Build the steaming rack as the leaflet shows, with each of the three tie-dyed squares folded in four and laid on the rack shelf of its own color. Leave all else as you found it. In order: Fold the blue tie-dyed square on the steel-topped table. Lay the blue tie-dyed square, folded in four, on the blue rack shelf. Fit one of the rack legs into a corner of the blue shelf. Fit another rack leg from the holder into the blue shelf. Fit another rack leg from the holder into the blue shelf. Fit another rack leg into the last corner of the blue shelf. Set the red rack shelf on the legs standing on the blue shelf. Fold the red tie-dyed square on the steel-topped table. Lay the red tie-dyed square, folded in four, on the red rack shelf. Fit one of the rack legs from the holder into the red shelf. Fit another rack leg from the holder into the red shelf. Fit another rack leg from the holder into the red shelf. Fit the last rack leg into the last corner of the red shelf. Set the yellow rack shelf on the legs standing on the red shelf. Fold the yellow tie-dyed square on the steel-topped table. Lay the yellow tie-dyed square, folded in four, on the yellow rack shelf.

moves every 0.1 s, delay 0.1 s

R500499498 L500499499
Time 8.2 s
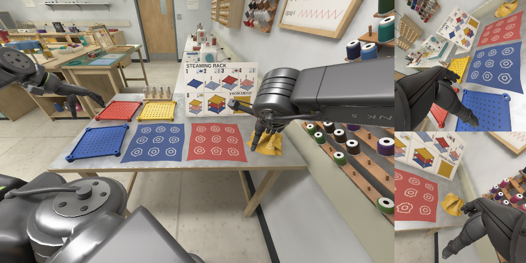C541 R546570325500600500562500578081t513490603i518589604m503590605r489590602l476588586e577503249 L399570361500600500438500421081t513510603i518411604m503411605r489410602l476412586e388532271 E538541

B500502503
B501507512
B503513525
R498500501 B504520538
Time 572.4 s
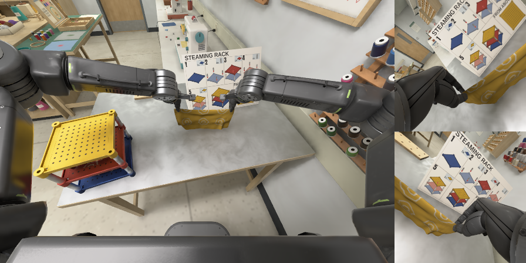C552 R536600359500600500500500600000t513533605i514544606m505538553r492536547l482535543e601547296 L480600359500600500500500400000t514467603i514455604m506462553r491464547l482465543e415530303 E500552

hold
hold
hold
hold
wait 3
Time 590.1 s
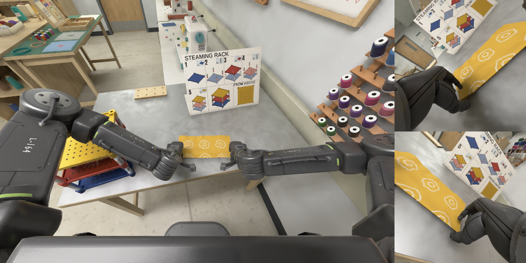C552 R537635324500599514500486599018t513518605i513560606m505537562r492534555l482533550e608569286 L481635324501599513496513401018t513482604i513440605m506464563r492466556l482467550e416556306 E500552

R500496499 L500495499
R500492499 L500492499e500492501
R499488499 L500489499
R499486499e502491502 L500486499
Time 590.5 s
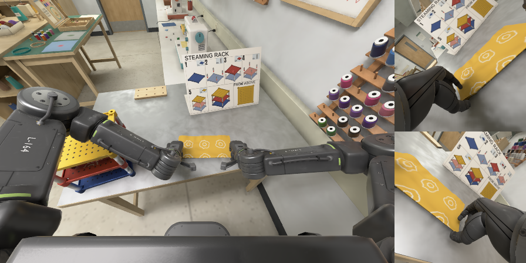C552 R537633324500599514500486599018t512518605i513560606m505537562r492534555l482533550e608568286 L482633324501599513495513401018t513482604i513440605m506464563r492466556l482467550e416555306 E500552

R499485499 L499485499
R500485499 L499485499
R499486499 L499486499
R500489499 L500489499
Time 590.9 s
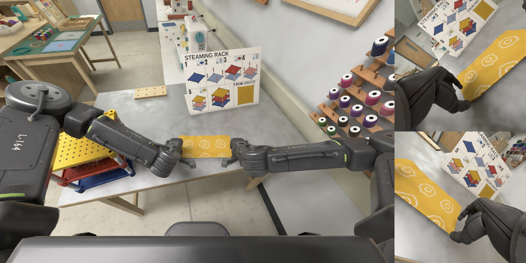C552 R537628324500599514500486599018t512518605i513560606m505537562r492534555l482533550e609565286 L481628324501599513495513401018t513482604i513440605m506464563r492466556l482467550e415550306 E500552

R500493499 L500492500
R500496499
L500498499
hold
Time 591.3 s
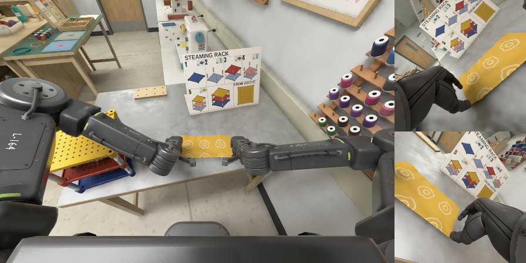C552 R537626324500599513500487599018t512518605i513560606m505537562r492534555l482533550e610564286 L482626324501599513495513401018t513482604i513440605m506464563r492466556l482467550e414549306 E500552

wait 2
R496498501t500504499i500496499 L494497502500502501500
R493497504499499500500t501508498i501492498m500500499r500500499l500500498 L487494506500503501500
R486494509t500503500i500497500m500500501r500501500l500500499 L477489512499506500500e473482484
R481493513498498500500t500504499i500496499m500500499r500500499 L470485516499508500500
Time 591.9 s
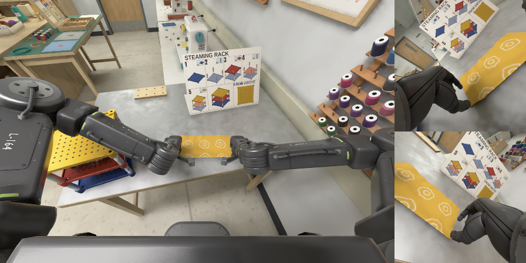C552 R536626325500599513500487599012t513522604i513557605m505537562r492534555l482533550e609564287 L480625325500599513494513401018t513482604i513440605m506464563r492466556l482467550e412548305 E500552

R475492515498498500500t500507498i500493498m500500497r500500497l500500498 L464482519498511500500e454482467
R471492516497497500500t500498501i500502501m500500501r500500501l500500501e475489525 L463481521498512500500e452492461
R469492517m500500502e470481529 L464482522497513501500e454500460
R468494517498498500500m500500502r500500502e466474530 L466484521498513501500e463503463
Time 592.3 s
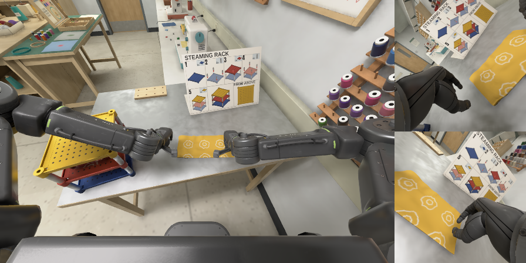C552 R527623330500600510497490599007t513526604i513554605m505536561r492534554l482533549e600561296 L468619332501599510481510402018t513482604i513440605m506464563r492466556l482467550e394542292 E500552

R468496517498498500500e463472529 L471487519498512501500e472504470
R466497517497498500500t500499500i499500500e462476526 L475490518498512500500e478503475
R464498516e458478524 L480492517498511501500e487500484
R461498516497499500500e456485520 L483493517498511501500e493500490
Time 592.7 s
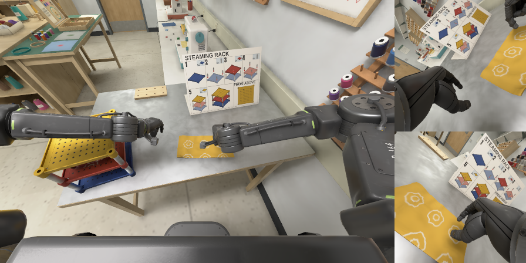C552 R518622336500600507495493600013t513522605i513557606m505536562r492534555l482533550e591554303 L459616338502600507468507406018t513482604i513440605m506464563r492466556l482467550e387543284 E500552

R459500515e456492518 L486494517498510501500e498499496
R457500514498500500500e456499515 L489494517498510501500e501496500
R455502512498500501500e455500513 L491494517498509501500e503493503
R455502511497500501500e454500511 L492495516498509501500e505494505
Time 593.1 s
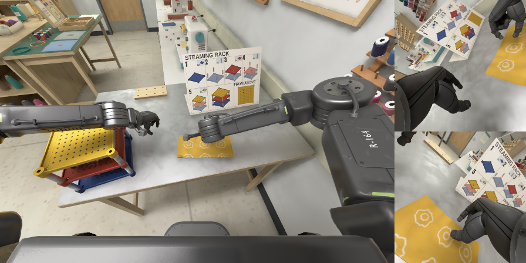C552 R504622341500600504494496600013t513522605i512557606m505536562r492534555l482533550e576550310 L454614344501600504456504410018t513482604i513440605m506464563r492466556l482467550e385542281 E500552

R457503510e456503508 L493497515498509502500e505497506
R460505509498500500500e459507504 L495497514498510501500e505499506
R465509506e464511503 L496498512499510501500e505501507
R472513505499500500500 L497498509499509501500e505498506
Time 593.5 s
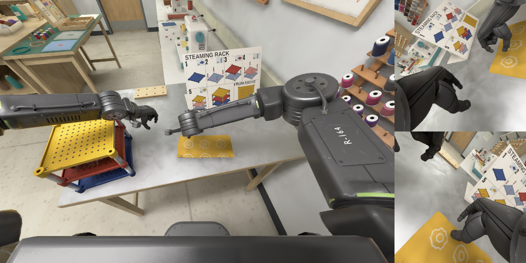C552 R489623345500600501494499600013t513521605i512557606m505536562r492534555l482533550e561551313 L451613349500600501447501415018t513482604i513440605m506464563r492466556l482467550e387541282 E500552

R480514503 L499498506500506501500e503500504
R488513501 L500498503500504500500e503501504
R494508500500500501500 Le501500501
hold
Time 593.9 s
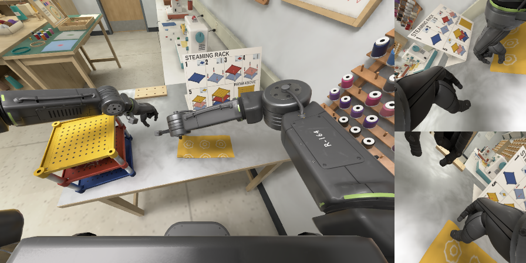C552 R481628347501600500494501600013t513521605i512557606m505536562r492534555l482533550e552555313 L450613352500600500440500420018t513482604i513440605m506464563r492466556l482467550e388541284 E500552

hold
R501499499
hold
hold
hold
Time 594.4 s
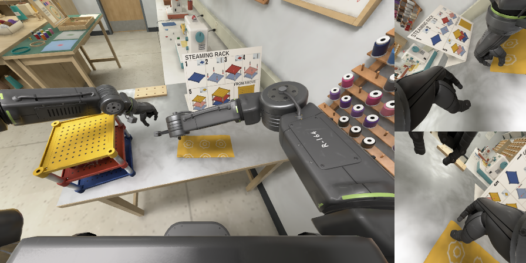C552 R480629347500600499494501600013t513521605i512557606m505536562r492534555l482533550e551556313 L450612352500600500439500421018t513482604i513440605m506464563r492466556l482467550e388540284 E500552

hold
R502499499 L502500498
hold
hold
L502499499
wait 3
R501501499
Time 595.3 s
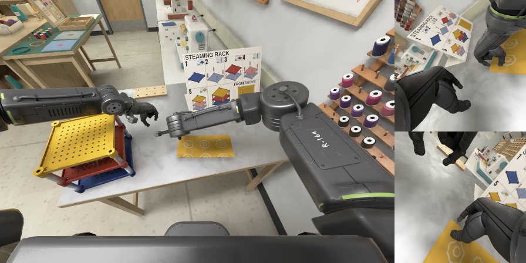C552 R480629347500600499494501600013t513521605i512557606m505536562r492534555l482533550e552556313 L450612352500600500439500421018t513482604i513440605m506464563r492466556l482467550e388540284 E500552

R501504499501501500500
R501508499501502500500
R501511499501503500500
R500512499501503500500
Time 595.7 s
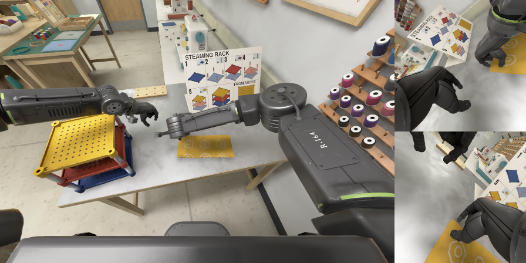C552 R480631347500600500496500600013t513521605i512557606m505536562r492534555l482533550e551557313 L450612352500600500439500421018t513482604i513440605m506464563r492466556l482467550e388540284 E500552

R500512499501503500500
R500510499
R501507499501501500500
R501504499501501500500
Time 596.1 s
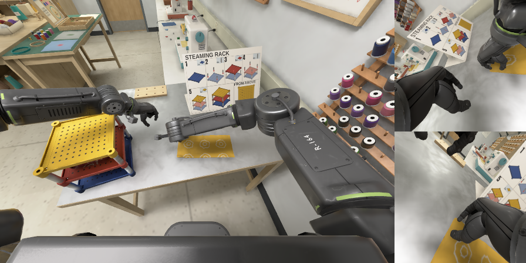C552 R480635347500600501499499600013t513521605i512557606m505536562r492534555l482533550e550560312 L450612352500600500439500421018t513482604i513440605m506464563r492466556l482467550e388540284 E500552

hold
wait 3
R501500499
R501502499
R501503499
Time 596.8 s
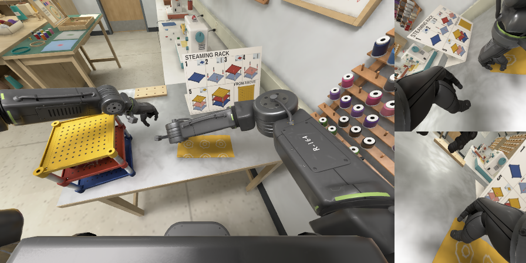C552 R480636347500600502500498600013t513521605i512557606m505536562r492534555l482533550e549561312 L450612352500600500439500421018t513482604i513440605m506464563r492466556l482467550e388540284 E500552

R501504499
hold
R501503499t500499500
hold
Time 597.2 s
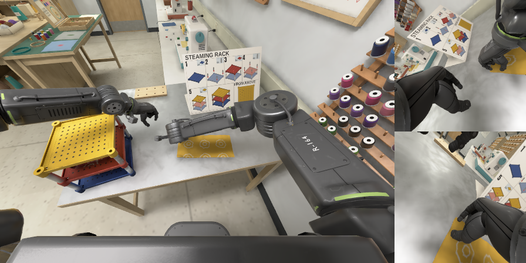C552 R480636347500600501499499600012t512522604i512557606m505536562r492534555l482533550e549561313 L450612353500600500439500421018t513482604i513440605m506464563r492466556l482467550e388540284 E500552

Ri500500499
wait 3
Rt501498501
hold
hold
Rt500504500i500497500
hold
R502502499t500505500i500497500
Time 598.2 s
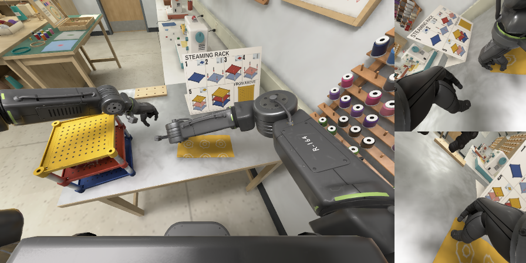C552 R480636347500600501499499600011t512522604i513556605m505536562r492534555l482533550e549561313 L450612353500600500439500421018t513482604i513440605m506464563r492466556l482467550e388540284 E500552

R502502500i500497500
Rt501505500i501497500
Rt500505500i500497501
Rt500505500i500496501
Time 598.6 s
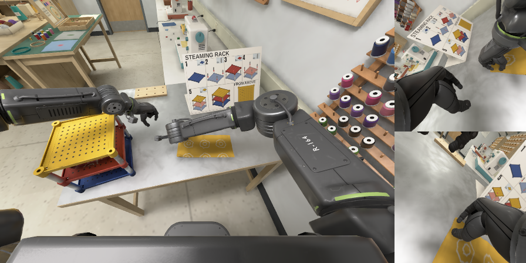C552 R480636347500600501499499600006t512526605i513553605m505536562r492534555l482533550e549561313 L450612353500600500439500421018t513482604i513440605m506464563r492466556l482467550e388540284 E500552

Rt500505500i500496500
Rt501506500i501493500
R501503499t501506499i501493499
Rt501507500i501492499
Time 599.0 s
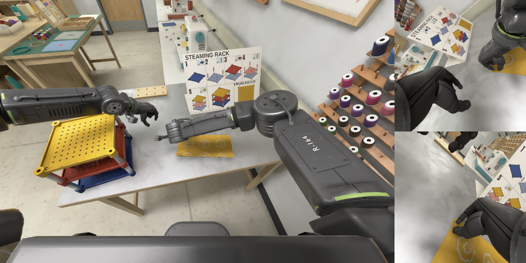C552 R480636347500600501499499600000t512530605i513549607m505536562r492534555l482533550e549561313 L450612353500600500439500421018t513482604i513440605m506464563r492466556l482467550e388540284 E500552

R501503499i501492498
Rt501502499
Rt501507498
R502502500t502513496i502490497m500500499r500500499l500500499
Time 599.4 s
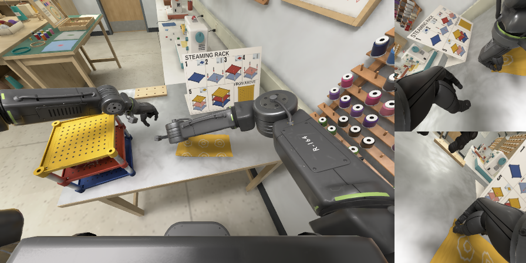C552 R480636347500600502499498600000t511531606i514544606m505536562r492534555l482533550e549561313 L450612353500600500439500421018t513482604i513440605m506464563r492466556l482467550e388540284 E500552

R502502499t503518494i503486494m500500497r500500497l501500498
Rt503519493i503485493
Rm500500497l501500498
Ri503485494m500500497r500500498l500500498
